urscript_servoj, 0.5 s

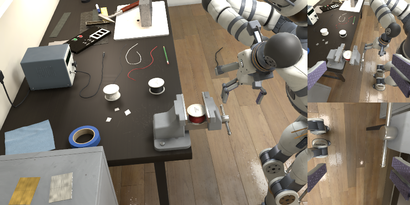R joints 132 11 83 137 -89 -80 -145, 250 -17 820, 24 0 -97, 97 0 24, 120. L joints 150 72 99 98 147 92 -29, 321 223 1137, 12 -77 -63, -98 -17 3, 120. Torso joints 386. Camera 527 970 1639, 3 -78 -62, -99 4 -10
servoj([2.3106, 0.1972, 1.4432, 2.3965, -1.5566, -1.4050, -2.5251]) # right
rq_move(0) # right
servoj([2.6171, 1.2652, 1.7325, 1.7108, 2.5632, 1.6024, -0.5107]) # left
rq_move(0) # left
set_torso([0.386])

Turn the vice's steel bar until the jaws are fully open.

servoj([2.2533, 0.1724, 1.3381, 2.4081, -1.6948, -1.3744, -2.4746]) # right
servoj([2.6216, 1.2633, 1.7351, 1.7084, 2.5639, 1.6046, -0.5077]) # left
set_torso([0.385])
